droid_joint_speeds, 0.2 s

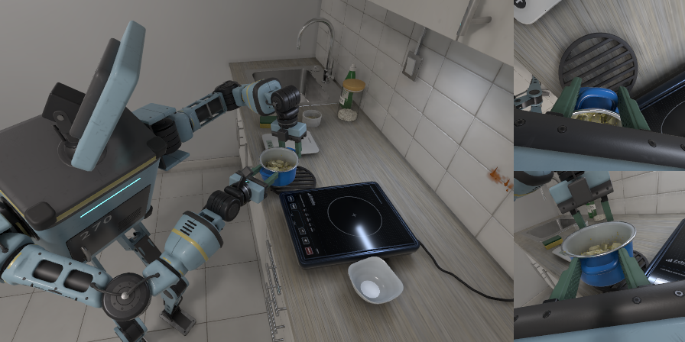R joints 93 -18 -79 78 -119 18 3, 375 388 133, 1 99 -11, 100 -1 0, 53. L joints 126 95 -80 112 -89 101 106, 378 535 120, 14 5 -99, 99 -1 14, 52. Torso joints 403. Camera 778 -220 753, -45 62 -64, 81 59 0

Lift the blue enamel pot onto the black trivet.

[-0.10, 0.01, -0.14, -0.09, 0.07, -0.17, -0.14, 0.60, -0.16, 0.09, -0.11, 0.08, -0.08, -0.26, -0.01, 0.62, 0.000]
